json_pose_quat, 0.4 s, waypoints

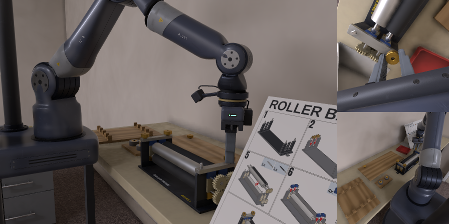R 367 -452 115, -1 1 -100, 63 77 0, 25. Base. Camera -94 -979 337, 48 86 -17, 87 -49 0
{"arm": {"position": [0.367, -0.452, 0.115], "rotation": [0.005, -0.337, -0.942, -0.001], "gripper": 0.025}, "base": [0.000, 0.000, 0.000]}

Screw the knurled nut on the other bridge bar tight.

{"arm": {"position": [0.367, -0.451, 0.115], "rotation": [0.005, -0.214, -0.977, -0.001], "gripper": 0.040}}
